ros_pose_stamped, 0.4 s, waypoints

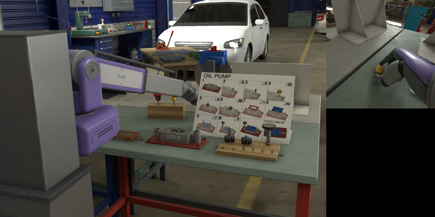R 940 -218 17, 53 12 -84, 22 -97 0, 12, tips 16 31 122, 15 80 123, 6 36 87, -8 31 78, -18 32 70. Base. Camera -865 -638 563, 90 34 -27, 34 -94 -3
pose: {position: {x: 0.9400, y: -0.2183, z: 0.0173}, orientation: {x: -0.952, y: -0.108, z: -0.284, w: 0.033}}
gripper: {position: 0.0121}
thumb: {thumb_x: 0.0156, thumb_y: 0.0309, thumb_z: 0.1224}
index: {index_x: 0.0155, index_y: 0.0796, index_z: 0.1233}
middle: {middle_x: 0.0059, middle_y: 0.0363, middle_z: 0.0866}
ring: {ring_x: -0.0085, ring_y: 0.0315, ring_z: 0.0783}
little: {little_x: -0.0181, little_y: 0.0323, little_z: 0.0702}
base: {forward: 0.0000, left: 0.0000, turn_left: 0.000}

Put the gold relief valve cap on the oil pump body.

pose: {position: {x: 0.9398, y: -0.2178, z: 0.0175}, orientation: {x: -0.953, y: -0.109, z: -0.282, w: 0.030}}
gripper: {position: 0.0089}
thumb: {thumb_x: 0.0150, thumb_y: 0.0370, thumb_z: 0.1224}
index: {index_x: 0.0145, index_y: 0.0846, index_z: 0.1233}
middle: {middle_x: 0.0058, middle_y: 0.0363, middle_z: 0.0867}
ring: {ring_x: -0.0085, ring_y: 0.0314, ring_z: 0.0777}
little: {little_x: -0.0179, little_y: 0.0324, little_z: 0.0705}
